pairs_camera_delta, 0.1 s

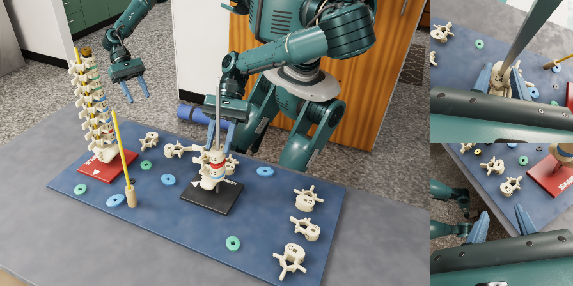R -252 -154 1147, 42 91 -3, -81 36 -47, 48. L 7 9 844, -23 97 -11, -95 -19 26, 34. Base. Camera 701, 0 -79 -61

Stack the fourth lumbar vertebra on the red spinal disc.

R: position x=+0 y=+0 z=+0 | L: position x=+0 y=+6 z=+6 rotation rx=+0.2 ry=+0.1 rz=+0.0 grip=-8 | base forward=+0 left=+0 turn_left=+0.0
